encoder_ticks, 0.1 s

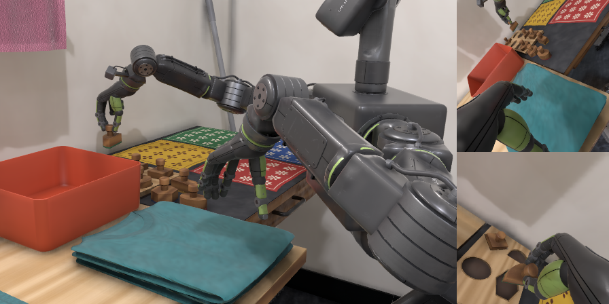R joints 83 57 -61 84 49 -91 57, 583 -436 890, 5 -2 -100, 78 -62 5, 17, tips 14 31 124, 23 62 125, 6 63 125, -10 43 56, -22 42 51. L joints 91 70 -63 141 -76 71 -166, 298 150 892, 0 0 -100, -50 87 0, 96, tips 15 12 123, 21 -106 124, 4 -106 125, -13 -107 122, -28 -104 102. Torso joints 225. Base. Camera 420 926 1201, -12 -95 -27, -99 12 2
2997,2697,1349,3006,2605,1010,2692,17,14,31,124,23,62,125,6,63,125,-10,43,56,-22,42,51,3083,2841,1332,3647,1180,2859,163,96,15,12,123,21,-106,124,4,-106,125,-13,-107,122,-28,-104,102,225,0,0,2048

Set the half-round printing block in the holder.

3013,2642,1336,2911,2547,990,2740,2,16,51,118,22,52,122,5,53,121,-10,43,56,-21,41,51,3083,2842,1332,3647,1181,2858,163,96,15,12,123,21,-106,124,4,-106,125,-13,-107,122,-28,-104,102,225,0,0,2048
